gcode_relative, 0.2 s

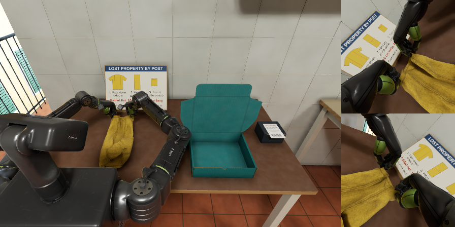R 650 -55 888, 9 6 -99, 81 57 11, 0, tips 16 49 120, 23 59 125, 4 51 123, -13 51 122, -27 52 110. L 649 62 887, 8 -6 -99, -80 59 -10, 0, tips 14 -50 120, 20 -58 125, 4 -53 123, -13 -52 122, -28 -53 109. Base. Camera -241 -302 1572, 80 1 -60, 1 -100 -1

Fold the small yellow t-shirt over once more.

T1 G91 G1 X-11.9 Y-0.5 Z11.2 A1.0 B-1.8 C-0.5 S0.0
T2 G91 G1 X-11.5 Y0.7 Z12.0 A-1.3 B-1.5 C0.0 S0.0
